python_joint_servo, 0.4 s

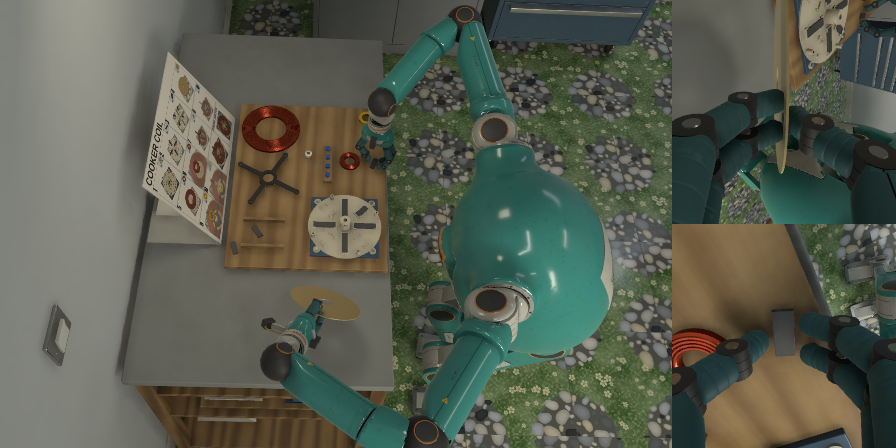R joints 101 101 -81 135 94 -73 -108, 365 -305 36, -1 2 -100, -97 26 2, 20, tips 0 -19 146, 12 18 147, -12 18 147. L joints 102 95 -75 99 -28 77 -85, 447 237 176, -21 -74 -64, -17 -62 77, 0, tips 0 7 145, 12 -7 146, -12 -6 146. Torso joints 383. Base. Camera 383 821 1552, 3 -51 -86, -99 -14 4
right.servo_j([1.757, 1.766, -1.417, 2.363, 1.645, -1.282, -1.879])
right.gripper.move(0.020)
right.move_thumb(0.000, -0.019, 0.146)
right.move_index(0.012, 0.018, 0.147)
right.move_middle(-0.012, 0.018, 0.147)
left.servo_j([1.779, 1.666, -1.304, 1.735, -0.497, 1.351, -1.492])
left.gripper.move(0.000)
left.move_thumb(0.000, 0.007, 0.145)
left.move_index(0.012, -0.007, 0.146)
left.move_middle(-0.012, -0.006, 0.146)
torso.move(0.383)
base.move(0.000, 0.000, 0.000)

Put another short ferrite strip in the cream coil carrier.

right.servo_j([1.747, 1.760, -1.421, 2.362, 1.632, -1.273, -1.875])
right.gripper.move(0.012)
right.move_thumb(0.000, -0.014, 0.145)
right.move_index(0.012, 0.013, 0.147)
right.move_middle(-0.012, 0.014, 0.147)
left.servo_j([1.779, 1.666, -1.304, 1.734, -0.496, 1.351, -1.492])
left.move_thumb(0.000, -0.006, 0.137)
left.move_index(0.012, 0.000, 0.144)
left.move_middle(-0.012, 0.001, 0.143)
